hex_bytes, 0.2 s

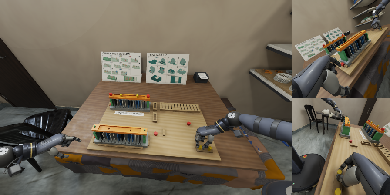R 301 591 263, -14 90 -41, -95 0 33, 3, tips 15 33 124, 16 58 126, 7 44 68, -9 40 59, -21 39 54. L -379 556 239, 42 90 10, -52 32 -79, 47, tips 15 -4 124, 15 -88 126, 6 -43 74, -10 -40 66, -22 -39 59. Base. Head -10 41. Camera 1438, 0 66 75, 100 0 0

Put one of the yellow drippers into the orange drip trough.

8537FB765800800800FFF8008008008008008008018027E97F47FF7EF7FD80C7F2800800800800800800839800800800800800800800800800800800800800800800800800800800800
